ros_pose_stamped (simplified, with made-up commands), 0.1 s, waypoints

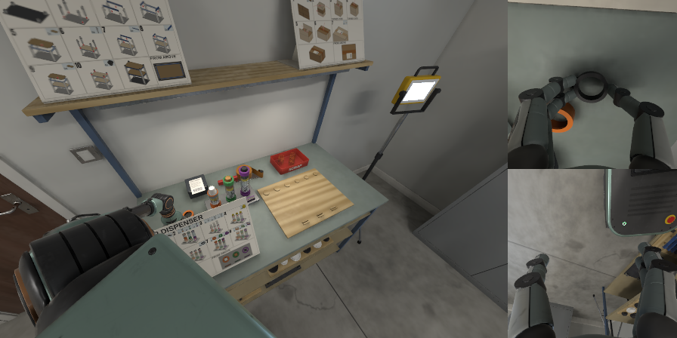R 73 -277 641, 14 -4 -99, 5 100 -4, 126, tips 0 -75 146, 12 74 147, -12 74 147. L 244 617 867, 0 0 -100, -87 50 0, 42, tips 0 29 145, 12 -30 146, -12 -30 147. Base. Head 35 43. Camera 118 49 1699, 60 42 -69, 57 -82 0
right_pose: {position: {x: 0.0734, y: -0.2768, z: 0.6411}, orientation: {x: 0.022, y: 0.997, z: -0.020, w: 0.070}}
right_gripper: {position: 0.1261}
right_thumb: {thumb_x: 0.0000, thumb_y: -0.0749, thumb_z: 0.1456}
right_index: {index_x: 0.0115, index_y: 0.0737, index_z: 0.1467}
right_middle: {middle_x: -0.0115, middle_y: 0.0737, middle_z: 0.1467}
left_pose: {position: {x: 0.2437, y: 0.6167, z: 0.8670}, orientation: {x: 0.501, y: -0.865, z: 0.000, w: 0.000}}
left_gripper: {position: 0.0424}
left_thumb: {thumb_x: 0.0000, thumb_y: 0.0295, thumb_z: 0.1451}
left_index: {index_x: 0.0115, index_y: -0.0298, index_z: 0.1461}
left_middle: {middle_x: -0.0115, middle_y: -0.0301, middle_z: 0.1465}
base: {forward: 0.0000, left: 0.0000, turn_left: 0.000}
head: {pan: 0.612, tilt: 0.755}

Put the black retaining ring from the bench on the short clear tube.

right_pose: {position: {x: 0.0740, y: -0.2770, z: 0.6413}, orientation: {x: 0.022, y: 0.997, z: -0.023, w: 0.068}}
right_index: {index_x: 0.0115, index_y: 0.0736, index_z: 0.1468}
left_pose: {position: {x: 0.2441, y: 0.6169, z: 0.8676}, orientation: {x: 0.501, y: -0.865, z: 0.000, w: 0.000}}
left_gripper: {position: 0.0276}
left_thumb: {thumb_x: 0.0000, thumb_y: 0.0165, thumb_z: 0.1414}
left_index: {index_x: 0.0115, index_y: -0.0181, index_z: 0.1433}
left_middle: {middle_x: -0.0115, middle_y: -0.0184, middle_z: 0.1437}
base: {forward: -0.0007, left: 0.0002, turn_left: 0.000}
head: {pan: 0.610, tilt: 0.755}
